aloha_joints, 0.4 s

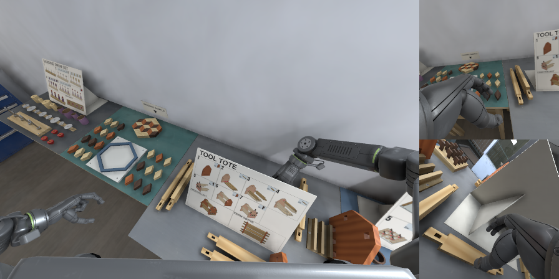R joints 75 54 -118 78 132 -68 -144, 401 -292 108, 8 18 -98, -80 60 4, 57, tips 12 5 105, 20 74 106, 5 74 106, -8 34 55, -18 33 50. L joints 79 120 -124 123 -42 20 137, 253 379 205, -1 -51 -86, -100 2 0, 42, tips 13 -12 105, 20 -67 105, 5 -67 105, -8 -34 55, -18 -33 50. Torso joints 923. Base. Camera 128 2 738, 63 1 -78, 2 -100 0
[1.381, 2.100, -2.169, 2.141, -0.736, 0.355, 2.395, 0.52, 0.013, -0.012, 0.105, 0.020, -0.067, 0.105, 0.005, -0.067, 0.105, -0.008, -0.034, 0.055, -0.018, -0.033, 0.050, 1.314, 0.948, -2.054, 1.365, 2.307, -1.183, -2.509, 0.70, 0.012, 0.005, 0.105, 0.020, 0.074, 0.106, 0.005, 0.074, 0.106, -0.008, 0.034, 0.055, -0.018, 0.033, 0.050, 0.923, 0.000, 0.000, 0.000]

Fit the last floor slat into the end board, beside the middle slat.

[1.384, 2.100, -2.173, 2.140, -0.735, 0.355, 2.392, 0.52, 0.013, -0.012, 0.105, 0.020, -0.067, 0.105, 0.005, -0.067, 0.105, -0.008, -0.034, 0.055, -0.017, -0.033, 0.049, 1.217, 0.809, -2.050, 1.227, 2.244, -1.174, -2.672, 0.70, 0.012, 0.005, 0.105, 0.020, 0.073, 0.105, 0.005, 0.073, 0.106, -0.008, 0.034, 0.055, -0.018, 0.033, 0.050, 0.924, 0.000, 0.000, 0.000]
